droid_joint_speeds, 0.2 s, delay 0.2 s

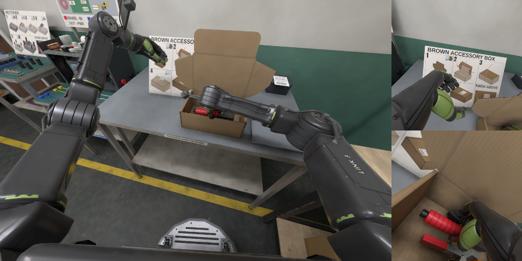R joints 81 17 -84 86 33 -89 85, 612 -52 24, 18 -6 -98, 94 -30 18, 43, tips 14 17 124, 21 76 126, 4 74 126, -13 71 122, -28 70 109. L joints 83 22 -30 48 64 -73 34, 719 178 231, 10 -70 -71, -99 -14 0, 53, tips 15 -13 124, 21 -81 126, 4 -81 125, -12 -80 122, -27 -83 109. Torso joints 275. Base. Camera 103 5 443, 67 3 -74, 5 -100 0

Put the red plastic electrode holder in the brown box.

[0.35, 0.01, 0.23, -0.02, 0.51, -0.18, -0.39, 0.41, 0.001, -0.007, 0.000, 0.000, 0.011, 0.000, 0.000, 0.016, 0.001, 0.000, 0.025, 0.000, 0.000, 0.030, 0.000, -0.01, 0.00, 0.00, 0.00, 0.00, 0.01, 0.00, 0.47, 0.002, 0.022, -0.001, 0.000, -0.006, -0.001, 0.000, 0.000, 0.000, 0.000, 0.000, 0.000, 0.000, 0.000, 0.000, 0.004, 0.000, 0.000, 0.00]
